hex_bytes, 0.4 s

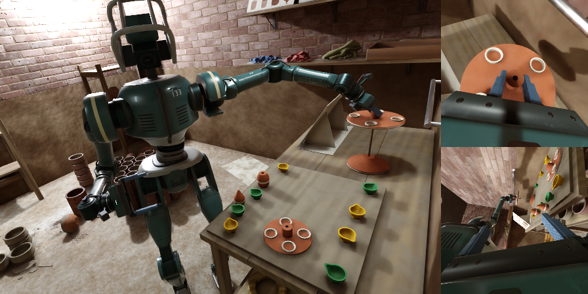R -318 472 706, 98 -11 18, 16 94 -31, 110. L 610 393 992, 72 69 8, 11 0 -99, 34. Base. Camera 655, -6 43 90, 99 13 0

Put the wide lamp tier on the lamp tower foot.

8008008008008008000005EE80B9F3800800800D15800800800
